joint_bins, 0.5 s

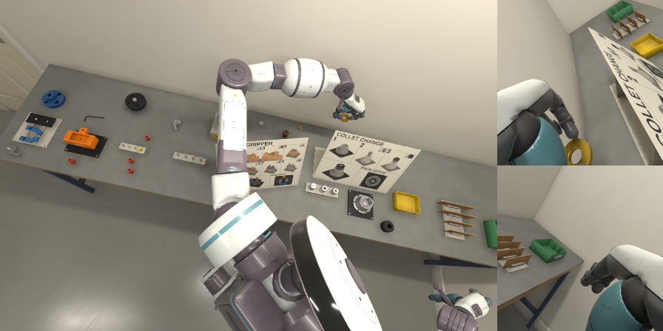R joints 4 65 19 134 24 -81 60, 568 -518 245, 30 -17 -94, 81 -48 35, 119, tips 21 -14 152, 30 130 154, 6 130 155. L joints 116 58 -103 91 100 -45 -10, 796 291 246, 4 -2 -100, -76 65 -4, 22, tips 24 -28 134, 25 -86 136, 9 -55 79. Torso joints 520. Base. Camera -42 166 1169, 30 21 -93, 78 -62 11

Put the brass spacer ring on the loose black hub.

128 128 127 127 128 128 128 255 128 128 128 128 128 128 128 128 128 152 150 122 177 40 138 255 15 128 128 128 128 128 128 128 128 128 128 128 128 128
